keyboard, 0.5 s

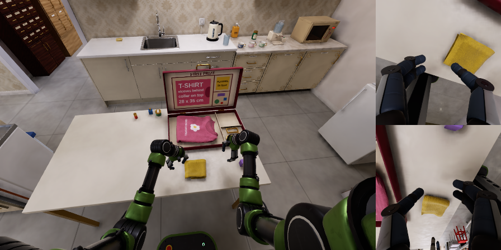R 243 812 464, -13 98 -12, 37 -6 -93, 57, tips 0 -38 146, 12 36 147, -12 37 147. L -60 802 395, 0 100 0, 92 0 40, 50, tips 0 34 145, 12 -33 146, -12 -33 147. Base. Head -6 49. Camera 937, 0 75 66, 100 0 0

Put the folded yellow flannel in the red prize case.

R> d70 f3 s3 i1 e7 j3 L> d60 f17 w9 e5
